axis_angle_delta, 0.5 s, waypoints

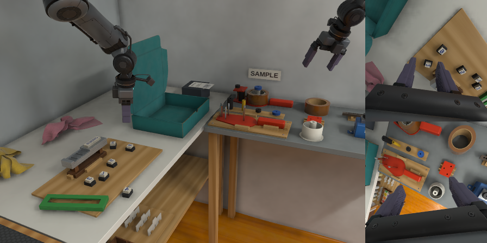R 593 -131 269, 26 31 -91, 36 -91 -21, 94. L 331 547 132, 5 12 -99, -93 -35 -9, 44. Base. Camera -627 100 593, 88 22 -43, 22 -97 -4

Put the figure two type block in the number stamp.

right position: 0.0 0.0 0.0
left position: -2.7 5.1 -5.6; rotation: 0.76 0.63 -0.16 14.2; gripper: 4.1
base: 0.0 0.0 0.0
